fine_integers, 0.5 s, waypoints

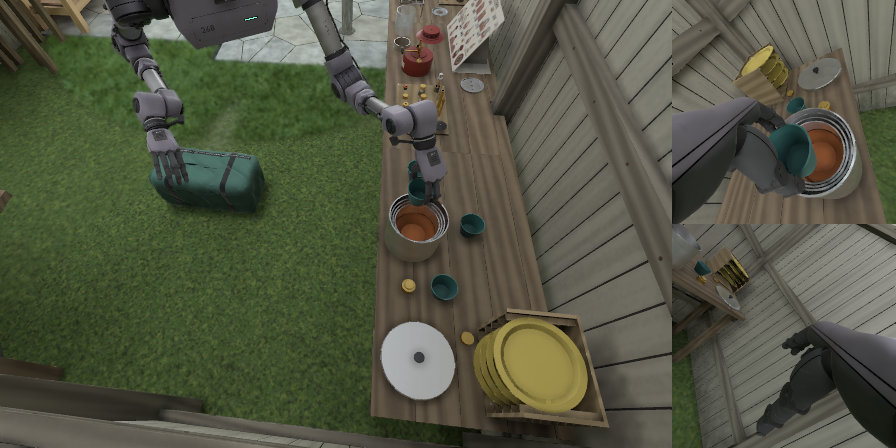R 285 -303 1094, 52 -19 -83, 84 26 47, 96, tips 15 -12 123, 26 106 124, 5 106 125, -16 106 122, -40 102 103. L 616 362 1055, 0 -1 -100, -100 -1 0, 73, tips 15 -4 125, 25 -92 126, 5 -92 125, -12 -42 56, -28 -39 51. Base. Camera 1066 -109 1867, -47 19 -86, 41 91 -2
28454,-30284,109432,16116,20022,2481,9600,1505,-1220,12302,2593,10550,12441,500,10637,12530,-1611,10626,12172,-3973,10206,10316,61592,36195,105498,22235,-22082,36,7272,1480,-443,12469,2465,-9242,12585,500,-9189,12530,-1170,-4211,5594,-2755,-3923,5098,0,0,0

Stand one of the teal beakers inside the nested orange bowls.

28450,-30281,109427,16118,20041,2491,9600,1499,-1201,12307,2591,10539,12445,500,10631,12533,-1610,10615,12175,-3972,10200,10320,65866,34919,103967,22312,-22111,38,5776,1516,-1628,12497,2460,-8583,12660,500,-8588,12452,-1147,-4132,5640,-2732,-3931,5091,2,3,0
